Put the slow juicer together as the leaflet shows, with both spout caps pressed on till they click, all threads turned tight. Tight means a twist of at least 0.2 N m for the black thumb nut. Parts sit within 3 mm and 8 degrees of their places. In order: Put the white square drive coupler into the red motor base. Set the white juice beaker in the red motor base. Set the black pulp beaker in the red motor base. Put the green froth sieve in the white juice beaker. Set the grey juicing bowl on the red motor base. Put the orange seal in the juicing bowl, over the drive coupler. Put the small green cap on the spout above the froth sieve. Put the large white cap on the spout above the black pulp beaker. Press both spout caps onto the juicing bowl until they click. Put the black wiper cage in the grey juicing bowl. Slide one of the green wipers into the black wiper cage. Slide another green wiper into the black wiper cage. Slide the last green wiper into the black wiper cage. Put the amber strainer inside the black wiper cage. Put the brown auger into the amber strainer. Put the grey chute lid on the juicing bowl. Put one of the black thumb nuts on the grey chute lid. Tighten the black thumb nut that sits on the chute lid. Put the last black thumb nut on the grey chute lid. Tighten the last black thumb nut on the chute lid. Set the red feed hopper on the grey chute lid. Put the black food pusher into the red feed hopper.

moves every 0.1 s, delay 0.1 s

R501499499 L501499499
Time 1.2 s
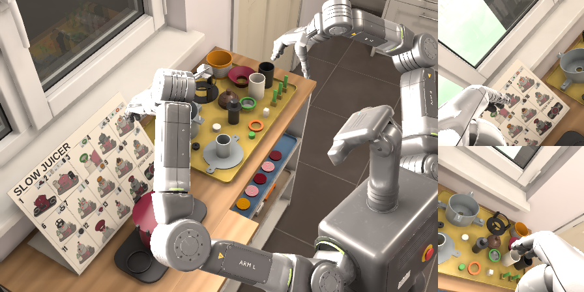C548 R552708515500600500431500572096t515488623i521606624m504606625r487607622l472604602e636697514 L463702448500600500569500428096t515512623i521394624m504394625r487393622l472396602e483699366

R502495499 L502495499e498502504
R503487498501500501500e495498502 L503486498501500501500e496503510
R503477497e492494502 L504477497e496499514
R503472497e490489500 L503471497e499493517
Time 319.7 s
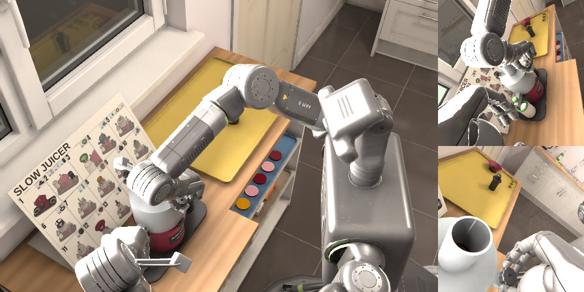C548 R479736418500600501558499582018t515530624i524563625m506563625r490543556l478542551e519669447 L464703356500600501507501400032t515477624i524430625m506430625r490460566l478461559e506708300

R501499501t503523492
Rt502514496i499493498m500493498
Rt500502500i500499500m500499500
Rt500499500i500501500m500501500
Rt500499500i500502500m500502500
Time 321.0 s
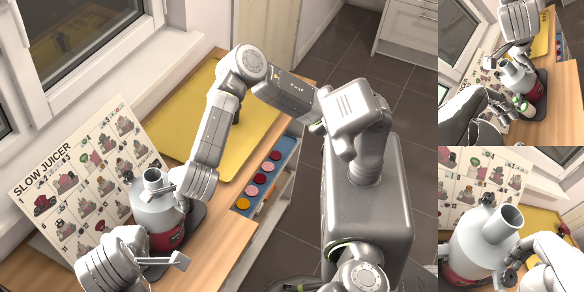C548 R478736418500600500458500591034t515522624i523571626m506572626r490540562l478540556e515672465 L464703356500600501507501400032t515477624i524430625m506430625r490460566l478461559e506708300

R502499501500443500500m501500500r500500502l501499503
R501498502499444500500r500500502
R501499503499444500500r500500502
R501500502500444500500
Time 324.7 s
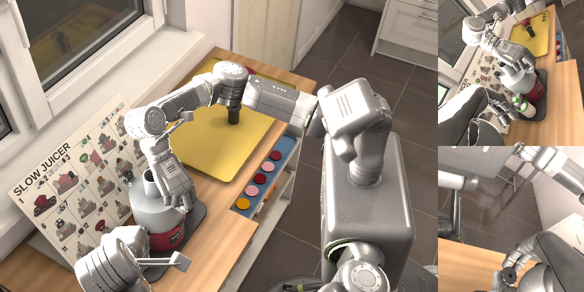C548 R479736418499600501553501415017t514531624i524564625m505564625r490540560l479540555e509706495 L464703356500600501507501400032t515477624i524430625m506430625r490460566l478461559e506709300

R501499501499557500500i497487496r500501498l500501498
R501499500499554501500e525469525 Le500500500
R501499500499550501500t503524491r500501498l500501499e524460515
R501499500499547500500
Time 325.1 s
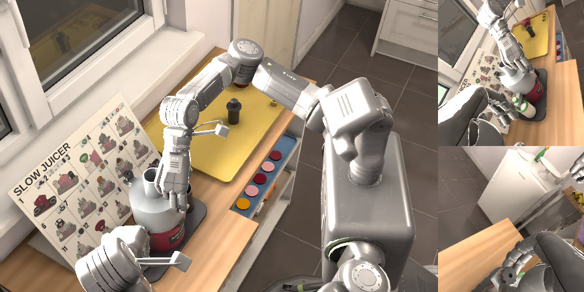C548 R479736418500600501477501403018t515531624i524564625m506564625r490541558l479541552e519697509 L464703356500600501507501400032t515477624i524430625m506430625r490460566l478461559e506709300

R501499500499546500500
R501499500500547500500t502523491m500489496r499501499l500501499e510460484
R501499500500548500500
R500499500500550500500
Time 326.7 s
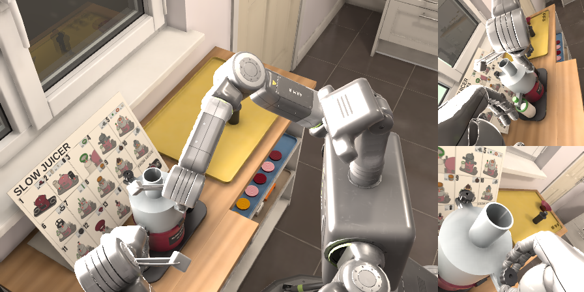C548 R479736418500600500506500600018t513530624i524563625m506564625r490543556l478542551e513675460 L463703356500600500507500400032t515477624i524430625m506430625r490460566l478461559e506708300

R502500501500537499500e517482467
R501499501499527500500e518481469
R501499501498514500500t505524491m500490496
R501499501
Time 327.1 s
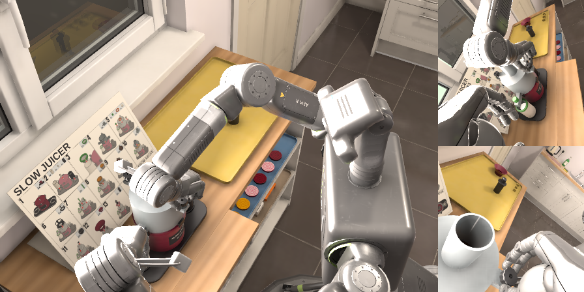C548 R479736418500600502555499584018t514530624i524563625m506564625r490543556l478542551e518670448 L464703356500600501507501400032t515477624i524430625m506430625r490460566l478461559e506708300

Rt505523492m500490496
hold
Rt504516495i498492497m500493497
Rt501505499i500498499m500498499
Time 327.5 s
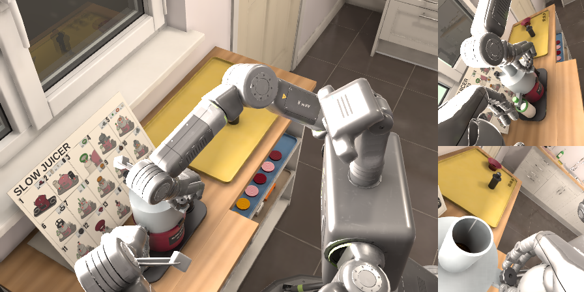C548 R479736418500600500558500581018t514530624i524563625m506564625r490543556l478542551e518670448 L464703356500600501507501400032t515477624i524430625m506430625r490460566l478461559e506708300

Rt500499500i500501500m500501500
Rt500499500i500501500m500501500
R501499501500495500500t500499500i500502500m500502500
R502500501500476500500t500498500i500502500m500502500e497501510
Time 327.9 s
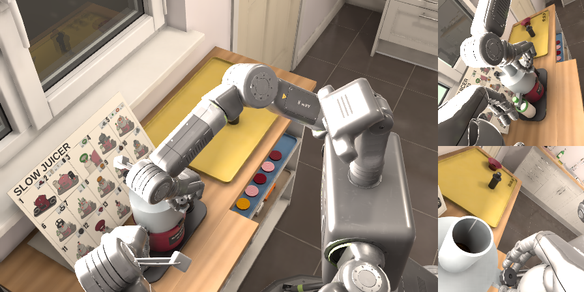C548 R479736418500600500558500582022t514528624i524565625m506566625r490543556l478542551e518670448 L464703356500600501507501400032t515477624i524430625m506430625r490460566l478461559e506708300

R502500501500457500500t500494500i500505500m500506500r500499502l500499501e490507524
R502499500500447500500t501494500i500505500r500499504l501498503e485515537
R501498500500446500500t501496500m500503500r500499503l501498506e485519539
R501498500499446501500t501499500r500499506l500500504e501497530
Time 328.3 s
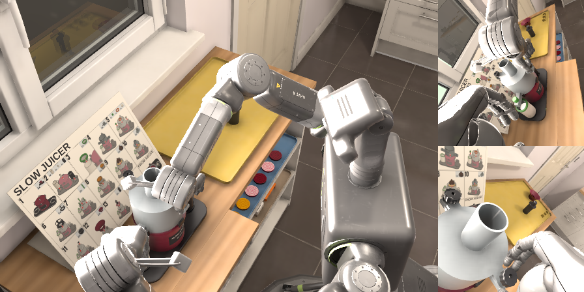C548 R479736418501600500503500600033t514522624i524570625m506571625r490541559l478540553e515672457 L464703356500600501507501400032t515477624i524430625m506430625r490460566l478461559e506708300

R501499500500446501500l500499502e516478526
R502498501500446501500r500499505l500500502
R502499501500446500500r500500502
R501499502500446500500r500500502l500500502
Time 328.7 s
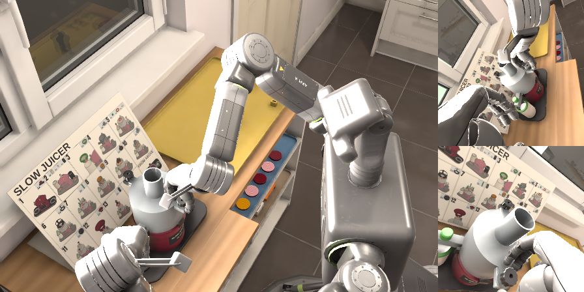C548 R479736418500600500433500574034t515522624i524571625m506571625r490540565l478540557e518668470 L464703356500600501507501400032t515477624i524430625m506430625r490460566l478461559e506708300

R500499502500446500500
R501499502500445500500
R501499502500445500500l501500501e508523552
R502499501500446500500
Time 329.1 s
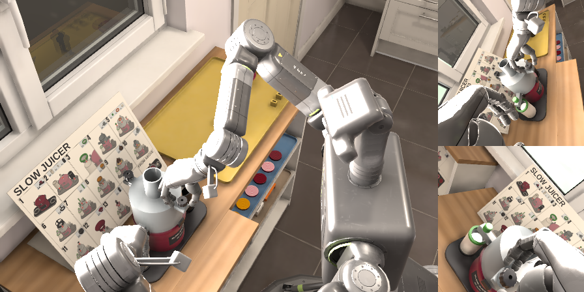C548 R479736418500600501400500506034t515522624i524571625m506571625r490540566l478540559e520673491 L464703356500600501507501400032t515477624i524430625m506430625r490460566l478461559e506708300

R501499501499446500500
R501499501499449500500
R500500502499452500500e501530523
R500500502500453499500
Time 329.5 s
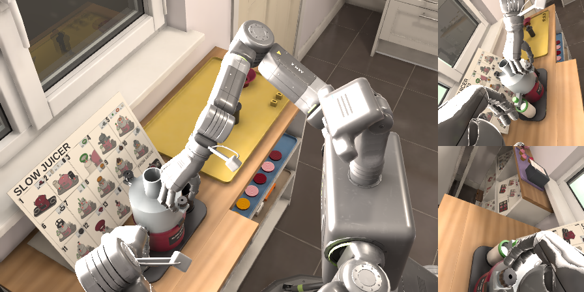C548 R479736418499600501422500437034t515522624i524571625m506571625r490540566l479540559e523685507 L464703356500600501507501400032t515477624i524430625m506430625r490460566l478461559e506708300

R500499501500454499500e491528505
R500500501500453499500
R500499500499451500500
R501500501499448500500e479525479
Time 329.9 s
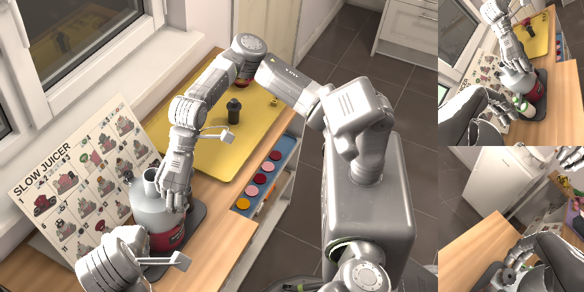C548 R479736418500600501477501403034t515522624i524571625m506571625r490540566l479540559e520696510 L464703356500600501507501400032t515477624i524430625m506430625r490460566l478461559e506708300

R501499501500447500500
R501499500500445500500
R501499500500445500500e477508454
R501500500500453500500
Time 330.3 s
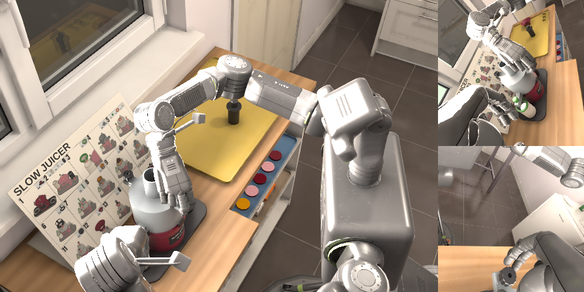C548 R479736418500600499549499413034t515522624i524571625m506571625r490540566l479540559e511705499 L464703356500600501507501400032t515477624i524430625m506430625r490460566l478461559e506709300

R501499501501472500500
hold
R502499502501499501500
hold
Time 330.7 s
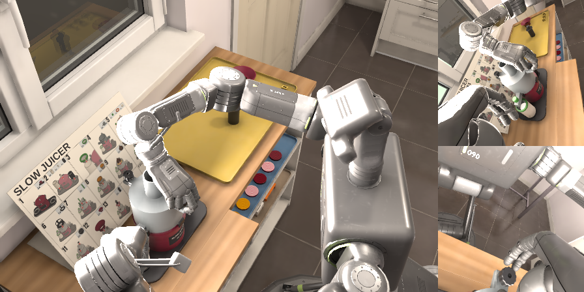C548 R479736418501600499575499434034t515522624i524571625m506571625r490540566l479540559e506706487 L464703356500600501507501400032t515477624i524430625m506430625r490460566l478461559e506708300

R501499501
Rt500501500i500499500m500498500
Rt500507500i500493500m500493500
Rt500506500i500494500m500495500
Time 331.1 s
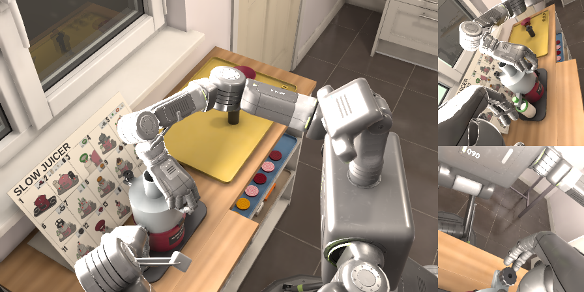C548 R479736418500600500575500434032t515523624i524570625m506570625r490540566l479540559e506706487 L464703356500600501507501400032t515477624i524430625m506430625r490460566l478461559e506708300

Rt501510498i499496499m500496498r500500499l500500499
Rt500501500i500499500m500497500r499500500l500499500
Rt500503499i500497499m500498499
Rt501514496i499491498m500493498r500500498l500500499
Rt503525491i498486496m500488495r501500497l501500497
R501499501500501500500t503527490i498486496m500487495
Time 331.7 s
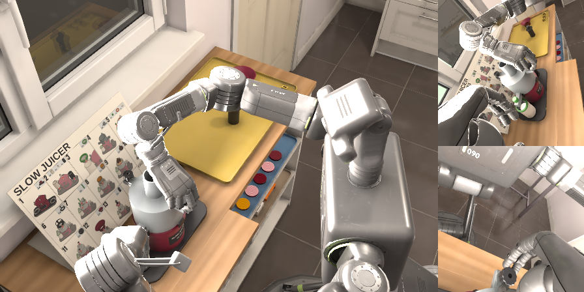C548 R479736418500600500575500434020t515529624i524565625m506564625r490540566l479539559e506706487 L464703356500600501507501400032t515477624i524430625m506430625r490460566l478461559e506708300

R501499501500517500500t503527490i498486496m499487495r500500497l501501497
R501499501500538500500r500500497e514497534
R501498502500551501500l500500498
R502498502500555501500i497486495r500500497l500500498
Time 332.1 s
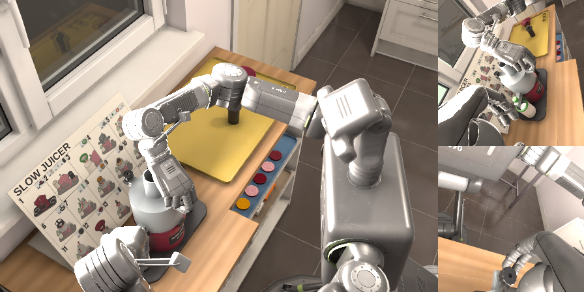C548 R478736418500600500557500418018t515531624i524564625m506563625r490540562l479540555e508706494 L464703356500600501507501400032t515477624i524430625m506430625r490460566l478461559e506708300

R501499501499555501500e525482537
R501499500499554500500t503524491r500501497l500501498
R501498500499552500500e524462517
R501498500499549501500t503524491i498487496m500489495l500501498
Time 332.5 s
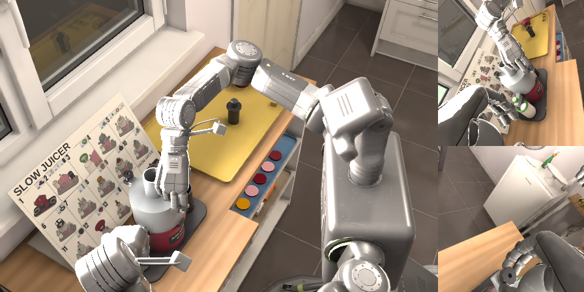C548 R479736418500600501485501401018t515530624i524564625m505563625r491540559l479540553e518698508 L464703356500600501507501400032t515477624i524430625m506430625r490460566l478461559e506708300

R501498500499546501500i498488496r499501499
R501498500499546500500r499501499l500501499
R501498500500547500500t502523492e507462480
R501498500500549500500m500490496r500501499
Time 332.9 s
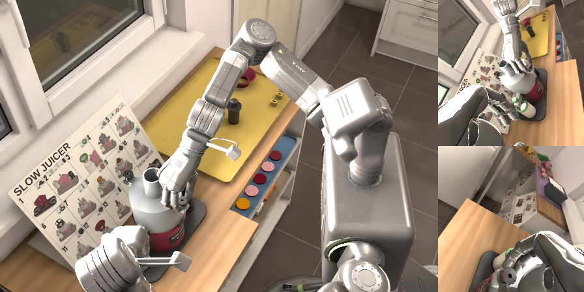C548 R479736418500600500427500431018t515530624i524564625m505563625r490541557l478541551e525683509 L464703356500600501507501400032t515477624i524430625m506430625r490460566l478461559e506708300

R501498500500550500500e499466461
R500499500500553500500
R500499500500555500500e495472446
R500499500500556500500
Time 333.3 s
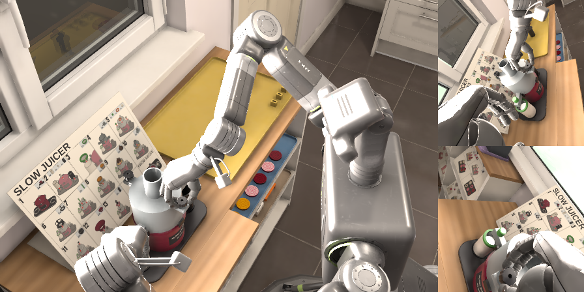C548 R479736418500600500400501494018t515530624i524564625m505563625r490542556l478542551e525670494 L464703356500600501507501400032t515477624i524430625m506430625r490460566l478461559e506708300

R500498500500556500500
R500499501500555500500e494493446
R500499501500555500500
R500499501500556500500t504523492i499490497r500501500e481519463
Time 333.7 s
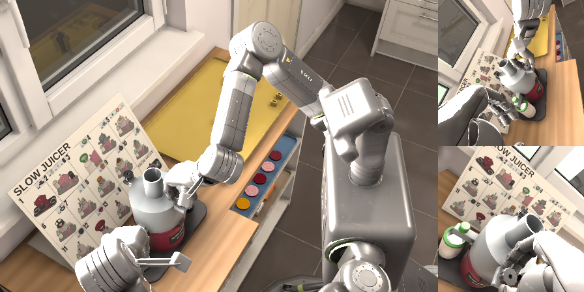C548 R479736418500600500424500565018t514530624i523563625m505563625r490542556l478542551e522663473 L464703356500600501507501400032t515477624i524430625m506430625r490460566l478461559e506708300

R501499500500556499500e468542477
R501500501500555499500e471543482
R501500501500554499500e487522477
R501499501500548499500e499504476
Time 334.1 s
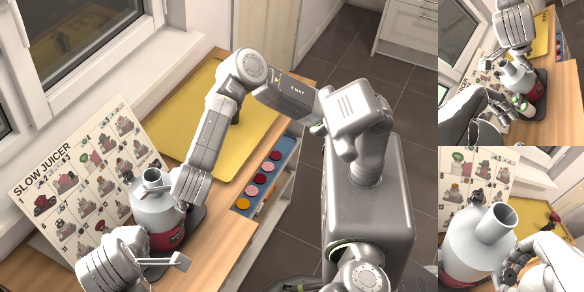C548 R479736418500600500491500600018t514530624i524563625m505563625r490543556l478542551e513675462 L464703356500600500507500400032t515477624i524430625m506430625r490460566l478461559e505709300

R501499501500541499500e508491474
R502500501499536499500e517481467
R501499501499526500500t504522493e517482471
hold
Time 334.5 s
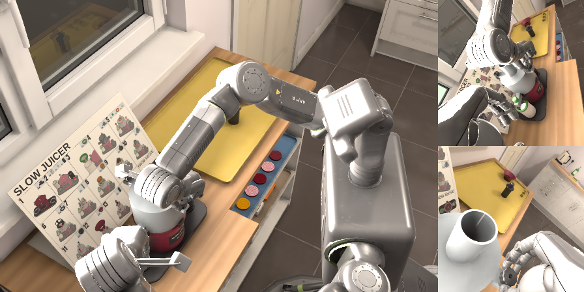C548 R479736418500600501549499587018t514530624i524563625m505563625r490543556l478542551e516672451 L464703356500600501507501400032t515477624i524430625m506430625r490460566l478461559e506708300

hold
hold
hold
R501499501499501500500t503514496i498494498m501494497
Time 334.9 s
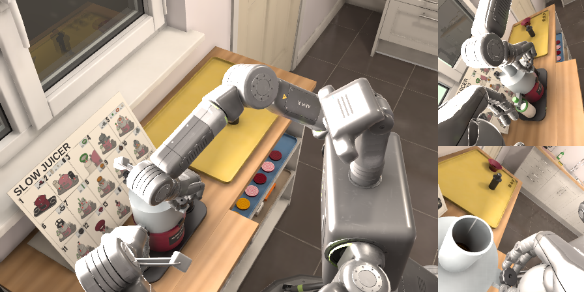C548 R479736418500600501558499582018t514530624i524563625m505563625r490543556l478542551e518669448 L464703356500600501507501400032t515477624i524430625m506430625r490460566l478461559e506708300

Rt501503499i500498499m500498499
Rt500499500i500501500m500501500
R501499501500496500500t500499500i500501500
R501499501500478499500t500499500i500502500m500502500e497502509
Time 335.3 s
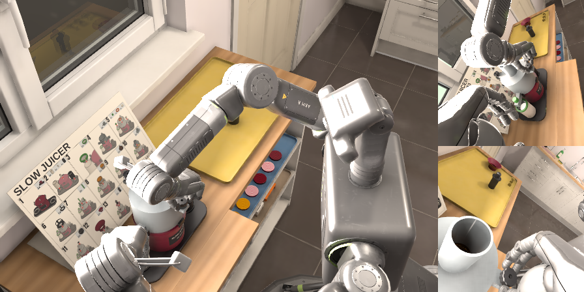C548 R479736418500600500558500581021t514528624i524564625m505565625r490543556l478542551e518669448 L464703356500600501507501400032t515477624i524430625m506430625r490460566l478461559e506708300

R502500501500459499500t500498500i500502500m500502500e491507525
R503500501499449500500t501494500i500506500m500506500r500499502l500499501e485515538
R503499501499447500500t501494500r500498504l501497503e485519541
R501498501500447501500t501496500m501504500r500499503l500499504e499500531
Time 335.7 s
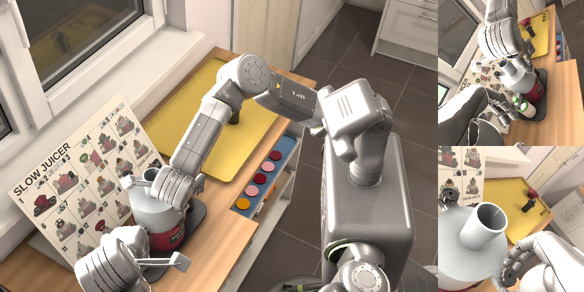C548 R479736418501600500505500600030t514524624i524569625m505569625r490542557l478541552e515672457 L464703356500600501507501400032t515477624i524430625m506430625r490460566l478461559e506708300

R501498500500446501500t501499500m501501500r500499506l500499503e515479524
R502498500500446501500t500501500l500501504
R502499501500446500500t500501500r500499505
R500499502500447500500r500500502
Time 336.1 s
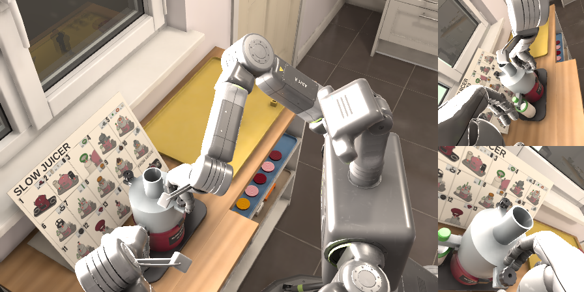C548 R479736418500600500435500576034t515522624i524571625m506571625r490541564l478540557e518668470 L464703356500600501507501400032t515477624i524430625m506430625r490460566l478461559e506709300

R500499503500447500500r500500502l500500501
R501499502500446500500
R501499501500447500500l500499501e508520551
R500499501500447500500
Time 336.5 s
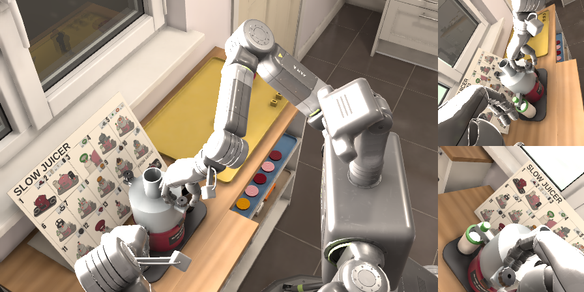C548 R479736418500600501401500510033t515522624i524571625m506571625r490540566l478540558e520673490 L464703356500600501507501400032t515477624i524430625m506430625r490460566l478461559e506708300

R500499501499447500500
R500500502499449500500l501500501
R499500502499452500500e502530525
R499499501500453499500
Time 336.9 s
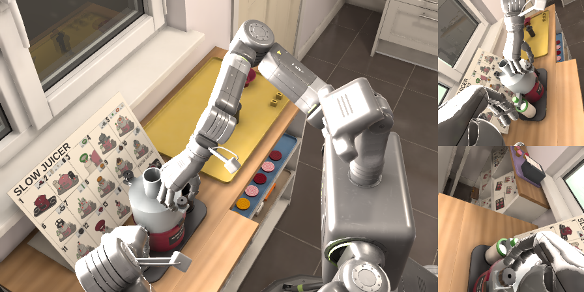C548 R479736418499600501419500441033t515522624i524571625m506571625r490540566l479540559e523684507 L464703356500600501507501400032t515477624i524430625m506430625r490460566l478461559e506708300

R500499500500453499500e490537507
R500500500499453499500l500499500
R500500501499450500500
R500499500500449500500
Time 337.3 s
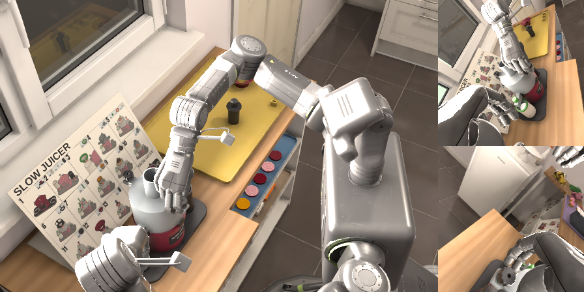C548 R478736418500600500472500404033t515522624i524571625m506571625r490540566l479539559e520698510 L464703356500600501507501400032t515477624i524430625m506430625r490460566l478461559e506708300

R501499500500447500500
R502499499500446500500e477512462
R502500499500445500500
R501499499500453500500
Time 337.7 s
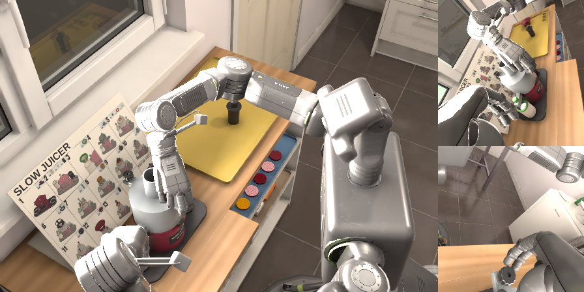C548 R478736418500600499544499410033t515522624i524571625m506571625r490540566l479539559e511707499 L464703356500600501507501400032t515477624i524430625m506430625r490460566l478461559e506708300

R501499500500473500500
hold
R502499503501499501500
hold
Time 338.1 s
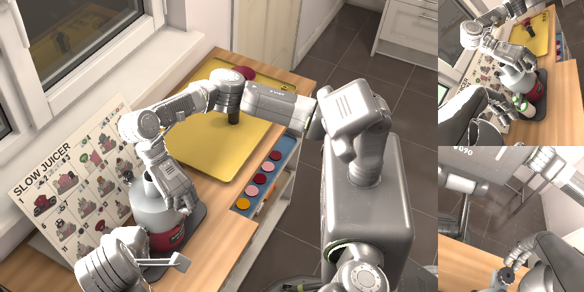C548 R478736418500600499571499430033t515522624i524571625m506571625r490540566l479539559e506708488 L464703356500600501507501400032t515477624i524430625m506430625r490460566l478461559e506708300

Rt500501500i500499500m500499500
Rt500507500i500494500m500493500
R501500500t500506500m500495500
Rt501510498i499496499m500496498r500500498l500501499
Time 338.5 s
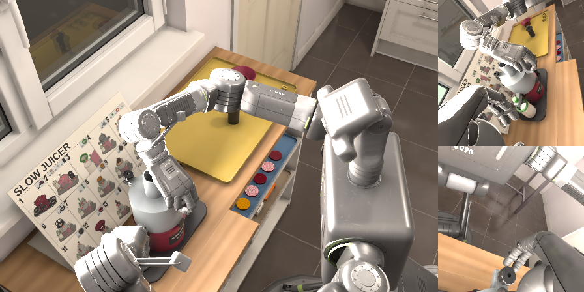C548 R478736418500600500571500430026t515526624i524567625m506567625r490540566l479539559e506708488 L464703356500600501507501400032t515477624i524430625m506430625r490460566l478461559e506708300

Rt500502500i499500500m500497500r499500500l500501500
R501499501t500498500i500501500m500496500
Ri500501500m500500501r500500501l500500501
Rt501511497i500496499m500498498r500500499l500500499
R501499501500501500500t502521494i499491498m500493497r500500497l500500497
R501499502500518500500t502520494i499491498m500492497l501500497e506497516
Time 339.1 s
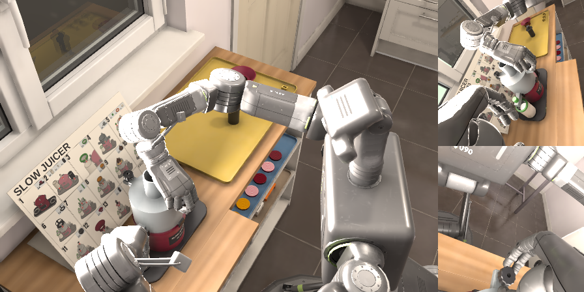C548 R478736418500600500571500430022t515528624i524567625m506564625r490540566l478540559e506708488 L464703356500600501507501400032t515477624i524430625m506430625r490460566l478461559e506709300

R502499502500540500500t502519494i498490497m499492497r500500497
R502498503500555500500t503521493i498488497m499491497r500500497l501501498e522491546
R502498502499559500500t504524491i498487496m499489495l501501498
R502498502499556501500t505526490i498486496r500500497l500500498
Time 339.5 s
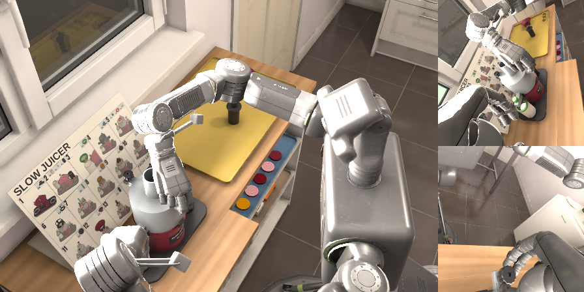C548 R478736418500600501533501406018t514531623i523566625m506563624r490540562l479540556e511706500 L464703356500600501507501400032t515477624i524430625m506430625r490460566l478461559e506708300

R502498501499554501500t505526490i498484495m500488495l500500498e525468526
R502498501499551501500r500501497l500500498
R502498500499549500500r500501497l500501498
R502498500499548500500e512462494
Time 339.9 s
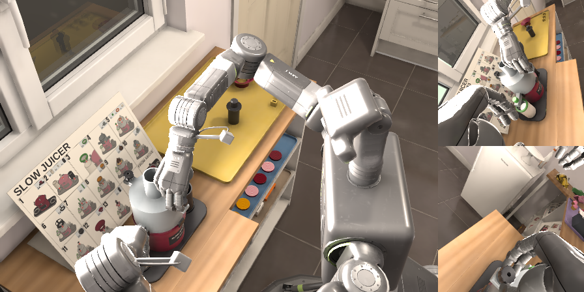C548 R478736419500600501459500409017t514531624i524565625m506562624r490540559l478540553e521695511 L464703356500600501507501400032t515477624i524430625m506430625r490460566l478461559e506709300

R502498500500548500500
R502498500500549501500t505526490i498486496m500490496r500501499l500501499
R502499500500551501500t505525491e497468466
R501498500500555500500
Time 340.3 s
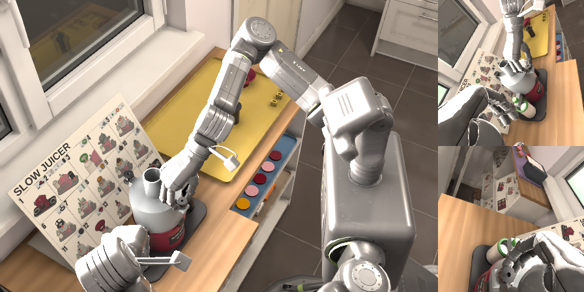C548 R479736419501600500411500454017t514531624i524565625m506562624r490541557l478541552e524681506 L464703356500600501507501400032t515477624i524430625m506430625r490460566l478461559e506708300

R501498500500558500500t506523492i497488496m499491496r500501499e492471446
R501498500501559500500t507522492
R501498500501555500500i497490497m499492497e493482443
R500499500501546500500t509521493
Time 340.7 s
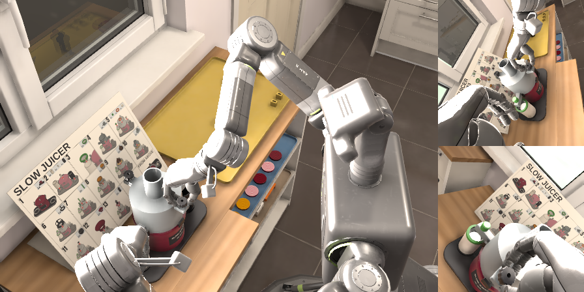C548 R479736418500600499405501530017t511531624i524564625m506562625r490542556l478542551e521669487 L464703356500600501507501400032t515477624i524430625m506430625r490460566l478461559e506708300

R501498501501541500500t511521493
R501499502501539500500i498492497
R501499502500538500500
R500499500500538500500t513520493i498491497m500495497e490511474
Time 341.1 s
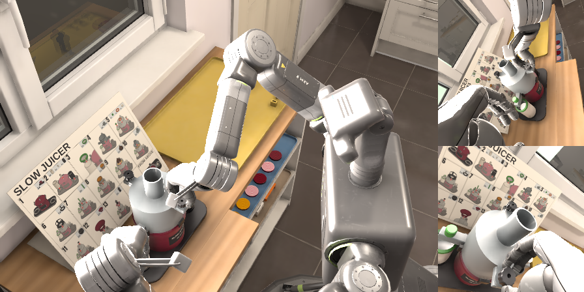C548 R479736418500600500438500579016t510531624i524564625m505561624r490543556l478542551e519667471 L464703356500600501507501400032t515477624i524430625m506430625r490460566l478461559e506708300

R500499499500538499500m500495498e483523480
R499499499500538499500t515519494i498490497m500498500e480531486
R498500500500529499500t515520493i498488496m500498499
R498500500500515500500t517518494i498487496
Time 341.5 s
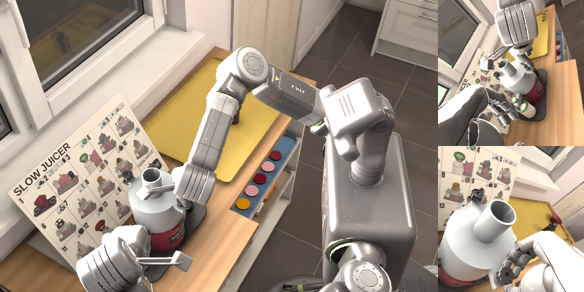C548 R480736418500600500485500599011t508534622i523564625m505558623r490543556l478542551e513675463 L464703356500600501507501400032t515477624i524430625m506430625r490460566l478461559e506708300

Rt517515495i498488496m500498499
Rt508515495i499489497m500497499
hold
Rt508514496i499490498
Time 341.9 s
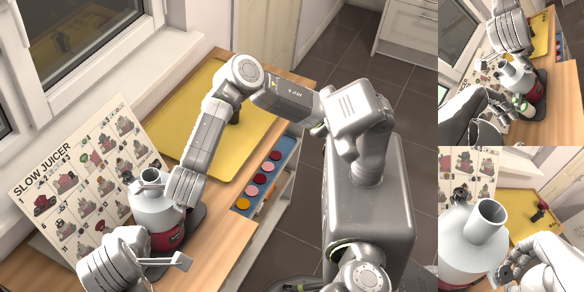C548 R480736418500600501498499600008t508537622i523564625m505555622r490543556l478542551e512677462 L464703356500600501507501400032t515477624i524430625m506430625r490460566l478461559e506708300

Rt509506499i499495498m501504501r500499502l501499502
Rt508494502i499502500m501511503r500499504l500499503
R498501501t506486502i500506500m501514503r500498508l501498507
R498501501499498499500t507486502i500507500m500513502
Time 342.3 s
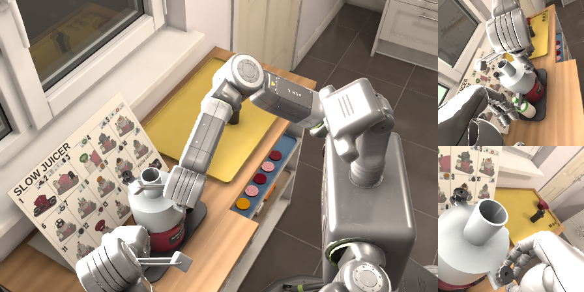C548 R480736418500600501499499600011t506536622i524565625m506559623r490542558l478541553e512677462 L464703356500600501507501400032t515477624i524430625m506430625r490460566l478461559e506708300

R500500501499488499500t509489501m500507501
R502499501500477500500t504496500i500502500r500500502l500500502
R503498501500471500500t501499500r500500502e510484511
R503498501500473500500t499501500l500499501e514478508
